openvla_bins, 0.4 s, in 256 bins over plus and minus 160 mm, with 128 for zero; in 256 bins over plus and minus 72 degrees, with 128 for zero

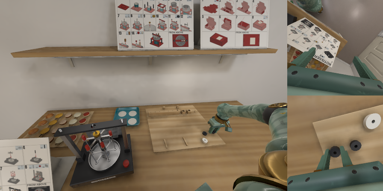R 510 265 706, 0 83 56, -99 7 -10, 29. L -722 135 143, 0 84 55, -91 23 -36, 110. Base. Head -25 34. Camera 1544, 0 -83 -55

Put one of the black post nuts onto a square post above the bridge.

90 102 101 128 105 112 44 128 128 128 128 128 128 255 128 128 128 128 128
